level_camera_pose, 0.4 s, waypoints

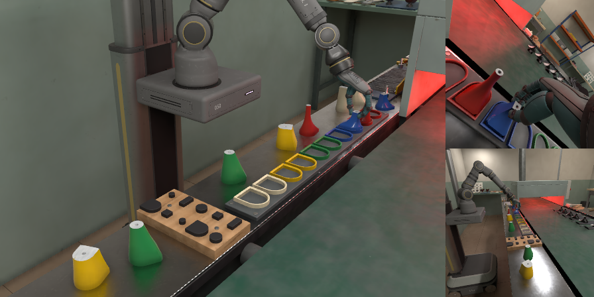R 359 455 1151, 0 100 2, 74 2 -67, 12, tips 13 26 104, 21 50 106, 5 52 105. Base. Camera 1277, 0 44 90, 100 0 0
R590614538500600502574502433012t500500500i500500500m500500500 B500500500

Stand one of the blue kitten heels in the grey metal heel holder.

R590616538500600502574502433008t501501499i499500500m500500499
